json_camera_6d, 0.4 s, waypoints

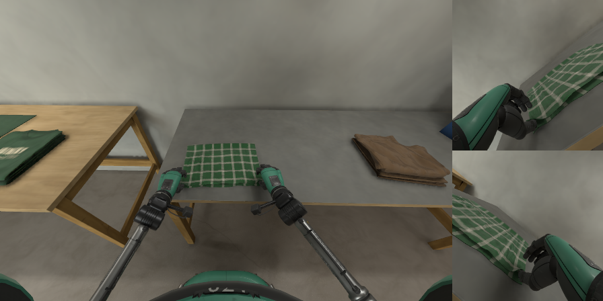R 146 117 648, -10 19 98, -14 -98 17, 26, tips 15 26 124, 21 66 125, 4 67 125, -12 66 122, -28 68 109. L -184 128 641, 5 19 98, -8 98 -19, 25, tips 15 -27 125, 21 -66 125, 4 -67 126, -12 -66 122, -28 -69 109. Base. Head 0 42. Camera 578, 0 -71 -71
{"right": {"position": [0.146, 0.117, 0.648], "rotation": [-0.985, 0.121, -0.122, -0.141, -0.975, 0.171], "gripper": 0.026, "thumb": [0.015, 0.026, 0.124], "index": [0.021, 0.066, 0.125], "middle": [0.004, 0.067, 0.125], "ring": [-0.012, 0.066, 0.122], "little": [-0.028, 0.068, 0.109]}, "left": {"position": [-0.184, 0.128, 0.641], "rotation": [0.995, 0.069, -0.067, -0.081, 0.979, -0.189], "gripper": 0.025, "thumb": [0.015, -0.027, 0.125], "index": [0.021, -0.066, 0.125], "middle": [0.004, -0.067, 0.126], "ring": [-0.012, -0.066, 0.122], "little": [-0.028, -0.069, 0.109]}, "base": [0.000, 0.000, 0.000], "head": [0.001, 0.733]}

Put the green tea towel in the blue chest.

{"right": {"position": [0.147, 0.123, 0.641], "rotation": [-0.984, 0.129, -0.126, -0.153, -0.968, 0.201], "gripper": 0.025, "thumb": [0.015, 0.027, 0.125], "index": [0.021, 0.067, 0.125], "middle": [0.004, 0.066, 0.125], "ring": [-0.012, 0.066, 0.122], "little": [-0.028, 0.069, 0.109]}, "left": {"position": [-0.185, 0.134, 0.633], "rotation": [0.995, 0.068, -0.069, -0.081, 0.975, -0.207], "gripper": 0.024, "thumb": [0.015, -0.027, 0.124], "index": [0.021, -0.067, 0.126], "middle": [0.004, -0.066, 0.126], "ring": [-0.012, -0.067, 0.122], "little": [-0.028, -0.069, 0.109]}, "base": [0.000, 0.000, 0.000], "head": [-0.001, 0.733]}
